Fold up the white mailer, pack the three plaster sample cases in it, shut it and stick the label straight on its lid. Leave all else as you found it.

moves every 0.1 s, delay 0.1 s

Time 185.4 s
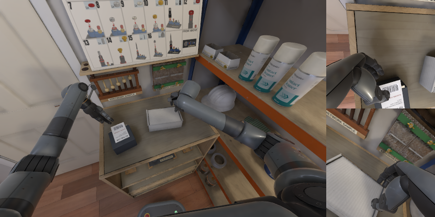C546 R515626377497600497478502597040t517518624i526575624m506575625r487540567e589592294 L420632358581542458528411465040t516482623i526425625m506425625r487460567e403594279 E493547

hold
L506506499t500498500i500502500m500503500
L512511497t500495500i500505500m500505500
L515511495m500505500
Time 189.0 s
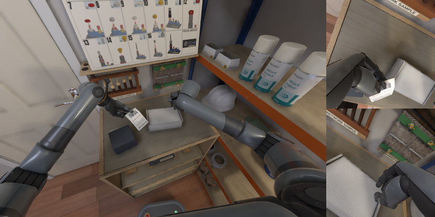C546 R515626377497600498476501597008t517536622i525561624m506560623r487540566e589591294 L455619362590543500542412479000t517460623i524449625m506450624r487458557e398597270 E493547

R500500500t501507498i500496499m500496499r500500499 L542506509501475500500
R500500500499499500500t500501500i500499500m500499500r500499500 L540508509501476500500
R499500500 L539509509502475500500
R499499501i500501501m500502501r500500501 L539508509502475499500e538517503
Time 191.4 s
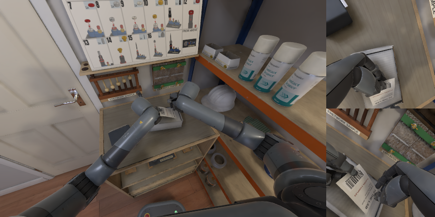C546 R513628377497600498474501597008t517535623i525559625m506559625r487540567e589592294 L492631372566541563546412509000t517460623i524449624m506450624r486457556e430613270 E493547

hold
hold
hold
R498509500
R497518500499500499500
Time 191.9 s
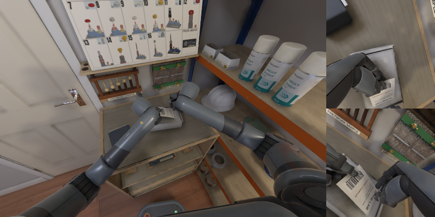C546 R513628377497600498474501597008t517535623i525559625m506559625r487540567e589592294 L492631372566541563546412509000t517460623i524449624m506450624r486457556e431614269 E493547

R497520499
R498516500
R498514499
R499513499
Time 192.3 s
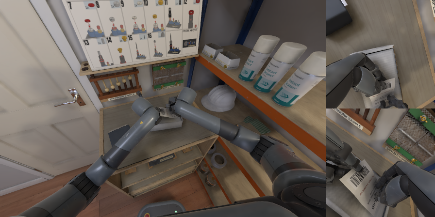C546 R512636376498600497474502597008t517535623i525559625m506559625r487540567e587595293 L492631372566541563546412509000t517460623i524449624m506450624r486457556e431614269 E493547

R499508500
hold
hold
hold
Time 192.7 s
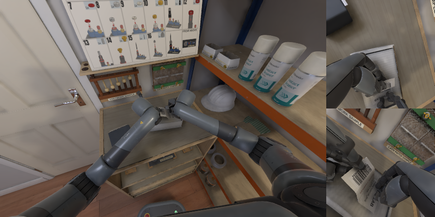C546 R512639377498600497474502597008t517534624i525559625m506559625r487540567e586596293 L492631372566541563546412509000t517460623i524449624m506450624r486457556e431614270 E493547

R500503500
R500504499
R500505499
hold
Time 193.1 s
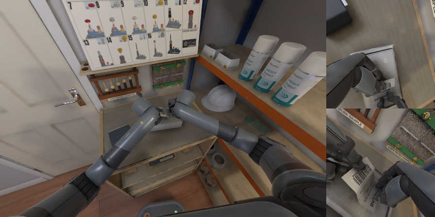C546 R512639377497600497474502597008t517534623i525559625m506559625r487540567e586596293 L492631372566541563546412509000t517460623i524449624m506450624r486457556e431614270 E493547

hold
R500506500
hold
Rm500501500
hold
Rt501501500
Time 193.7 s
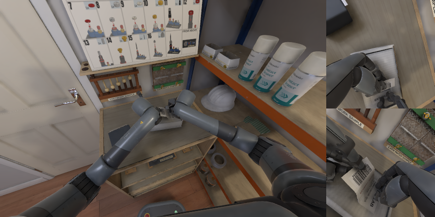C546 R512639377497600497474502597008t517534623i525559625m506559624r487540567e586596293 L492631373566541563546412509000t517460623i524449624m506450624r486457556e431614270 E493547

hold
R501506500500500500500 Lt502485494i499508497m500507496
Lt500501500i500501500m500501500
Li500499500m500499500
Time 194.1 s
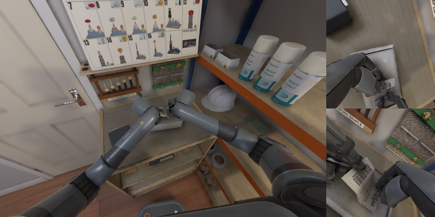C546 R512639377497600497474502597008t517534623i525559625m506559624r487540567e586596293 L493631372566541563546412508000t517460623i524449624m506450624r486457556e431614270 E493547

Lt500501500i500499500m500498500
Lt500501500i500497500m500497500
Lt500502500m500497500
Lt500508500i501489500m500487500r500501504
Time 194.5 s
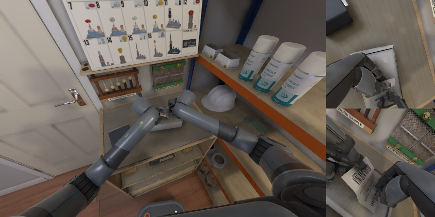C546 R512639377497600497474502597008t517534623i525559625m506559624r487540567e586596293 L492631372566541563546412508000t516463623i524447625m506448624r486457556e431614270 E493547

Lt500513500i502483499m500481500r500503506
Lt500512500i502482498m500481499r500503507
Lt500507500i501486498m500482499r500501505
Li501492498m500487499r500500504
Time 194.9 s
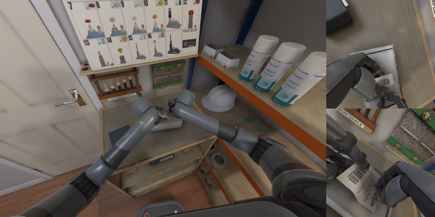C546 R512639377497600497474502597008t517534623i525559625m506559624r487540567e586596293 L492631372566541563546412508026t516474623i526430624m506433623r487460562e431614270 E493547

L500501501i500497499m500493500r500500503
R500506500t501501501 Li500500501m500497501
Li500502501m500499502r500500502
L495503500500499500500i500504501m500500502
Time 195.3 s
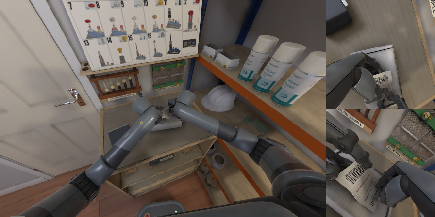C546 R512639377497600497474502597008t517535624i525559625m506559624r487540567e586596293 L493630373566541563546412508037t516476623i526423623m506424623r487460566e431613270 E493547

L489502497i500504501m500501502r500500501
Rt501500500 L483500495i500505501m500501501r500500499
Rt500499500 L478498494m500501500r500500499e496506486
Rt498497500 L471492492i500504500m500502500e496506484
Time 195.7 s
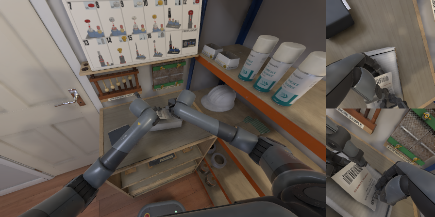C546 R511639377497600497474502597005t519537624i525559625m506559624r487540567e586596293 L489631371566540563546412508034t516476623i526427625m506426625r487460567e428614268 E493547

Rt498496500 L466485490i500502500m500503500e496506483
R499502499t498496500 L460478492m500503500e496505486
R493494498t498496500 L457472495
R485491497t498495501 L460471497
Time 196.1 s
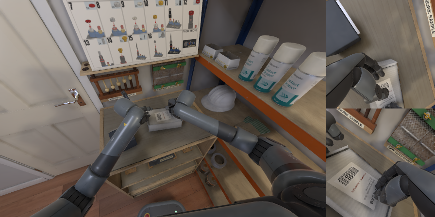C546 R512639377497600497474502597006t518537623i525559625m506559624r487540567e586596293 L474624367566540564546412508030t516476623i526430625m506429625r487460567e427617261 E493547

R477494496t499499500 L467475497
R477503495t500501500 L478483498
R484510497 L491492500
R493511499
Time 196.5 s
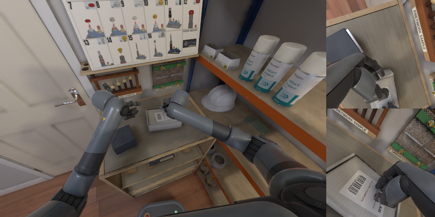C546 R503637375498600497474502597010t516533624i525559625m506560624r487540567e581597295 L460614365566541564546412509030t516476623i526430625m506430625r487460567e423616260 E493547

R498506500
R500506499t502501500
Rt502501500
R497502500
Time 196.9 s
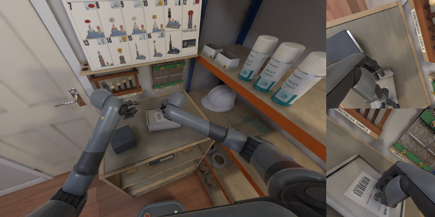C546 R501639375497600498474502597009t516534623i525559625m506560624r487540567e579598296 L459613366565541564546412508030t516476623i526430625m506430625r487460567e422616261 E493547

R493495499
R487492497
R481495496
R480502496
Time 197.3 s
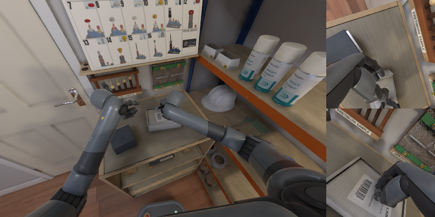C546 R498637374497600497474502597008t517535623i525559625m506560624r487540567e578598296 L459614365565541564546412509030t516476623i526430625m506430625r487460567e422616260 E493547

R487510497
R493511498t499500500
R498506500
Rt501500500
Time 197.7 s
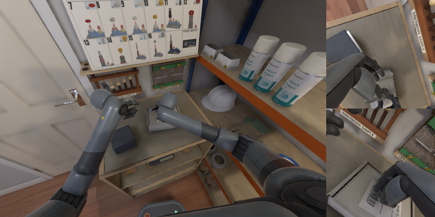C546 R492639373497600498474502597008t516535623i525559625m506560624r487540567e573599297 L459613365565541564546412509030t516476623i526430625m506430625r487460567e422616261 E493547

hold
R500503500 L499501501
R500496500t502500501
R500493500m500499500
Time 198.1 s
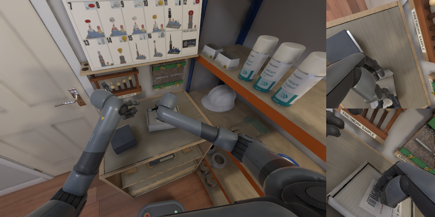C546 R492639373497600497474502597008t516535623i525559625m506560624r487540567e573599297 L459613365565541564546412509030t516476623i526430625m506430625r487460567e422616261 E493547

R501494500
hold
Rt499500500
hold
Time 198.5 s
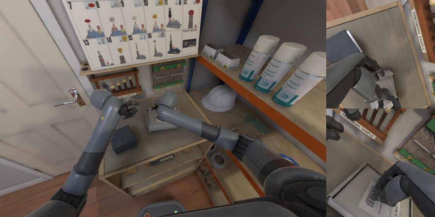C546 R492637373497600497474502597008t518535624i525559625m506559624r487540567e573599297 L459613365565541564546412509030t516476623i526430625m506430625r487460567e422616261 E493547

hold
hold
R499500501
hold
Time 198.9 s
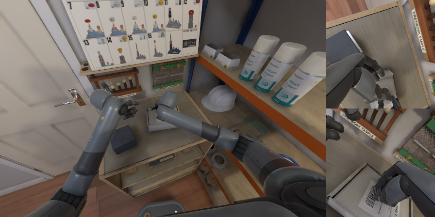C546 R492637373497600497474502597008t517535624i525559625m506559624r487540567e573599297 L459614365565541564546412509030t516476623i526430625m506430625r487460567e422616260 E493547

hold
hold
R499500498499499499500t500495500i500505500m500505500
R498500496499497498500t500490500i501510500m500511500
R497500496499497498500t500489500i501511500m500512500
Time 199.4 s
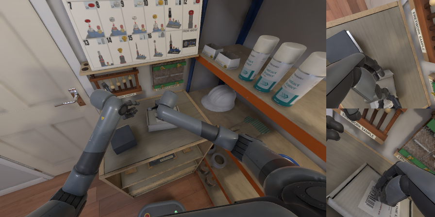C546 R492637373498600497474503596009t517534624i525560625m506559624r487540567e573599298 L459614365565541564546412509030t516476623i526430625m506430625r487460567e422616260 E493547

R497500497499498498500m500508500
R498501497499498499500
R499502497499498499500
R499503498e501497502
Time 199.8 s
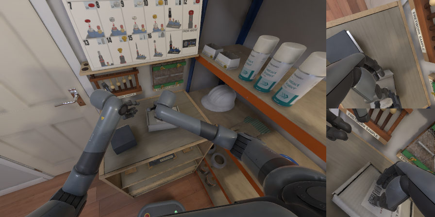C546 R490637371501600495470505595031t517524624i526570625m506571624r487540567e572598298 L459614365565541564546412509030t516476623i526430625m506430625r487460567e422616260 E493547

R499503499
R500504500
R500504500
hold
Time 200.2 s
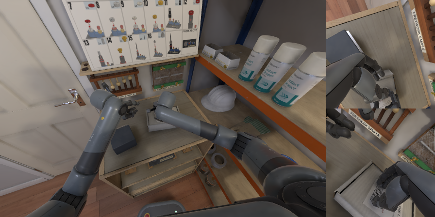C546 R490639371501600495469505595031t516523624i526571625m506571624r487540567e572598299 L459614365565541564546412509030t516476623i526430625m506430625r487460567e422616260 E493547

R501502499i500501500
hold
hold
hold
R501502499501500501500
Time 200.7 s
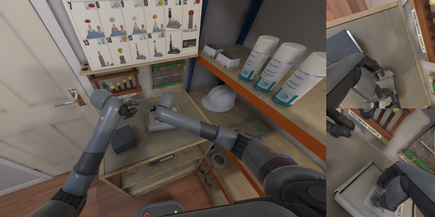C546 R490639371501600495469505595032t516523624i526571625m506571624r487540567e572598299 L459614365565541564546412509030t516476623i526430625m506430625r487460567e422616261 E493547

R501503499503500502500
R501503500502501502500
R500503501501502501500
R499503502500503500500t501499499
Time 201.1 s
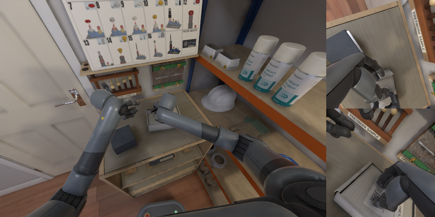C546 R490639371499600498469502595032t516523624i526571625m506571624r487540567e573599298 L459614365565541564546412509030t516476623i526430625m506430625r487460567e422616261 E493547

R499503503500504500500
R499503503500505500500
R499502503500505500500
R499502502501504500500t502503500
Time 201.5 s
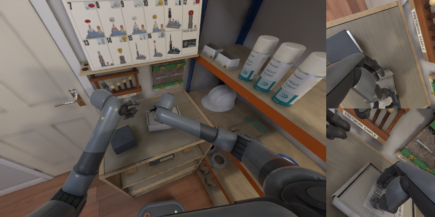C546 R490639372498600498475502597035t516520623i526571625m506571624r487540567e572599298 L459614365565541564546412509030t516476623i526430625m506430625r487460567e422616261 E493547

R500502502501503500500t501503500i500499500m500499500r500500499
Rt501507499i500497499m500497499r500500497
R500502501t501511499i500495499m500496499
Rt500501500i500501500m500501500r500500501
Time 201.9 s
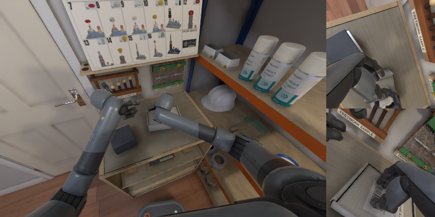C546 R490639372498600498479502598032t517521623i526570624m506570624r487540566e571600298 L459614365565541564546412509030t516476623i526430625m506430625r487460567e422616261 E493547

Rt500498501
R500499500500500500500t499493501i501506501m500505501
R500495500500499500500t499486501i501509500m500509500
R501491500501497500500t500479500i501513500m500514500
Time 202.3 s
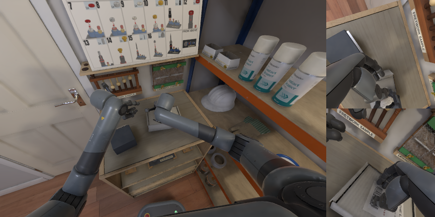C546 R490639372498600498479502598031t517524623i526571624m506571624r487540567e571599298 L459614365565541564546412509030t516476623i526430625m506430625r487460567e422616260 E493547

R503492500501492500500t500482500i502516500m500517500
R505497500501487500500t500484499i502517500m500517500
R505499500501482500500t500487500i501514500m500517500
R506499500501479500500t500490500
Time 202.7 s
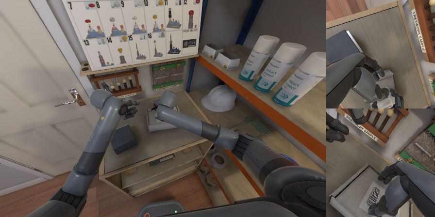C546 R491636372499600499468501595070t516503624i527589625m506590624r487540567e574598298 L459614365565541564546412509030t516476623i526430625m506430625r487460567e422616261 E493547

R507499500501478500500i501507500
R507499499501477500500
R506499499501477500500
R506500500500478500500
